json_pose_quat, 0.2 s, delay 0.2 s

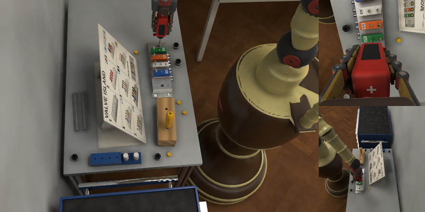R 440 -283 220, -1 -3 -100, 100 -8 -1, 41. Base. Camera 616 617 1280, -11 -45 -89, -99 10 7
{"arm": {"position": [0.440, -0.283, 0.220], "rotation": [0.007, 0.734, 0.679, -0.013], "gripper": 0.041}, "base": [0.000, 0.000, 0.000]}

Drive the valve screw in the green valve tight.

{"arm": {"position": [0.439, -0.283, 0.216], "rotation": [0.008, 0.735, 0.678, -0.012], "gripper": 0.032}}
